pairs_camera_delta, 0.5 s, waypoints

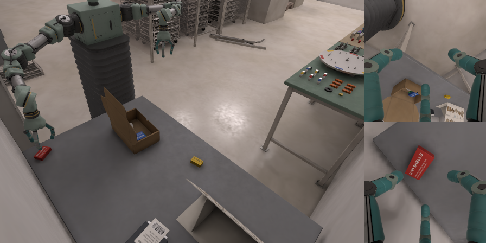R -711 100 1146, -5 84 54, 98 13 -12, 84, tips 0 -50 146, 44 25 147, -43 25 146. L -125 -471 1573, -2 85 53, 89 -23 40, 88, tips 0 52 147, 45 -25 147, -45 -26 147. Base. Camera 976, 5 -74 -67

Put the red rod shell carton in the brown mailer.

R: position x=-14 y=+61 z=+51 rotation rx=-0.5 ry=+0.4 rz=+0.2 grip=+1 thumb thumb_x=+0 thumb_y=+0 thumb_z=+0 index index_x=+0 index_y=+0 index_z=-1 middle middle_x=+0 middle_y=+0 middle_z=+0 | L: position x=+0 y=+0 z=+0 rotation rx=+0.0 ry=+0.0 rz=+0.0 grip=+1 thumb thumb_x=+0 thumb_y=+0 thumb_z=+1 index index_x=+0 index_y=+0 index_z=+0 middle middle_x=+0 middle_y=+0 middle_z=+0 | base forward=+0 left=+0 turn_left=+0.0
